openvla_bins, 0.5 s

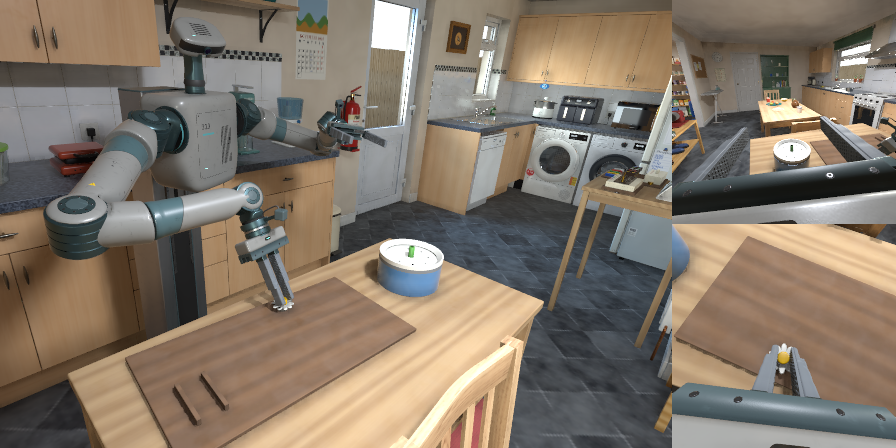R -127 181 970, 35 93 9, -55 29 -79, 20. L 102 -270 1293, 50 42 -76, -84 3 -54, 128. Base. Camera 583, 6 -92 -38

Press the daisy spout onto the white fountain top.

150 93 126 129 117 124 3 128 128 128 128 128 128 255 128 128 128
